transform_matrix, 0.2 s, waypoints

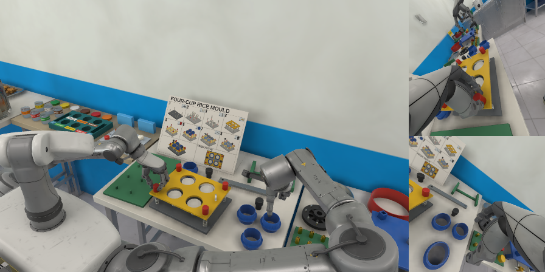R 593 -329 187, 0 0 -100, 100 -1 0, 77, tips 11 5 134, 26 97 136, 7 98 135, -11 43 71. L 526 113 105, 0 0 -100, -42 91 0, 12, tips 16 -36 133, 26 -64 135, 6 -64 135, -11 -47 60. Base. Camera -171 -496 893, 74 42 -52, 51 -86 3
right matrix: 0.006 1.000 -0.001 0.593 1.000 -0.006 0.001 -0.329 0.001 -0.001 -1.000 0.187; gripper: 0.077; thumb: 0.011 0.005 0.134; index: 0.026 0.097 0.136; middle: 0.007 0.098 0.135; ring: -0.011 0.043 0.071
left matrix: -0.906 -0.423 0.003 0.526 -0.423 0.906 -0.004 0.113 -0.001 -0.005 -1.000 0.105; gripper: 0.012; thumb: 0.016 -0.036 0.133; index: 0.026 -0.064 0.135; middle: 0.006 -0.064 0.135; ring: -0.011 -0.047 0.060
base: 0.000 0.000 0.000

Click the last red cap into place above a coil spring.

right matrix: 0.006 1.000 -0.001 0.593 1.000 -0.006 0.001 -0.330 0.001 -0.001 -1.000 0.187; index: 0.026 0.098 0.136; middle: 0.007 0.097 0.135; ring: -0.011 0.044 0.071
left matrix: -0.903 -0.431 0.002 0.526 -0.431 0.903 -0.004 0.113 0.000 -0.004 -1.000 0.105; gripper: 0.000; thumb: 0.016 -0.035 0.133; index: 0.025 -0.064 0.135; middle: 0.005 -0.064 0.135
